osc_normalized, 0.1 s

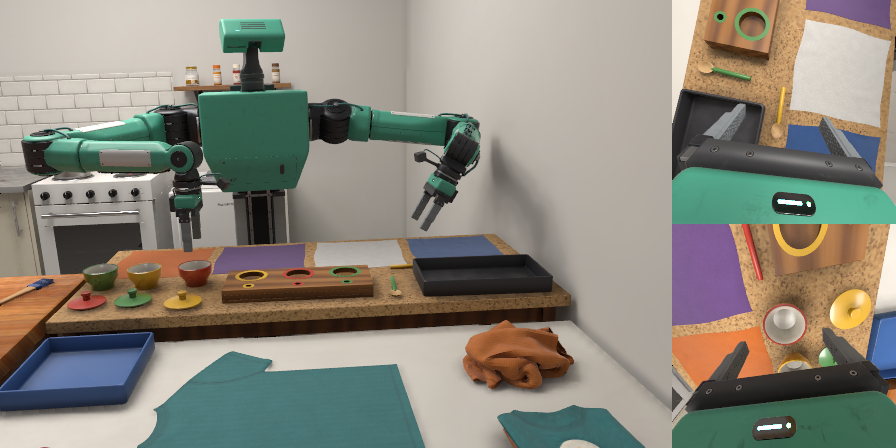R 481 -176 115, 0 0 -100, 100 -9 1, 110. L 492 407 130, -4 -50 -86, -100 10 -1, 110. Base. Camera 1919 -21 503, -96 14 -25, 15 99 -3

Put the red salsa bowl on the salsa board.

[0.006, 0.000, -0.082, 0.000, 0.000, 0.000, -1.00, 0.000, 0.000, 0.000, 0.000, 0.000, 0.000, -1.00, 0.000, 0.000, 0.000]
